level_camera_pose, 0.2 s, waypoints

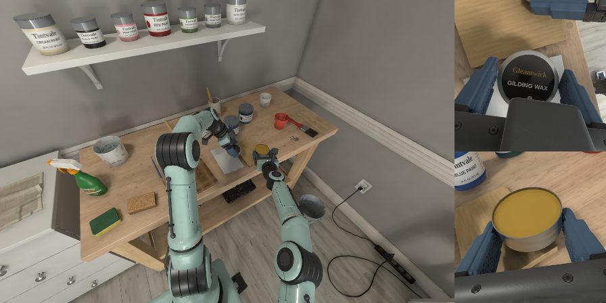R 178 667 569, -6 34 94, 100 0 6, 71. L 37 619 562, 50 87 3, 6 0 -100, 77. Camera 706, 0 75 66, 100 0 0
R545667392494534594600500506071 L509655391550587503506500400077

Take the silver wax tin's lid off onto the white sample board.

R545667392494534594600500506061 L501664389550587503506500400067
